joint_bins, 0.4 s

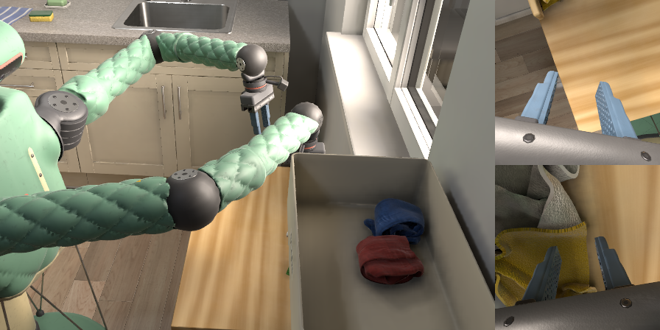R joints 100 -17 -99 64 -78 81 155, 718 444 71, 3 4 -100, -97 -25 -4, 39. L joints 67 92 -52 124 95 -91 17, 564 542 167, 20 -5 -98, -27 -96 0, 43. Torso joints 463. Camera 897 -751 933, -23 79 -56, 96 29 3

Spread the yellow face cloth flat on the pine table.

108 125 149 124 93 146 131 91 128 128 128 128 128 128 128 101 128
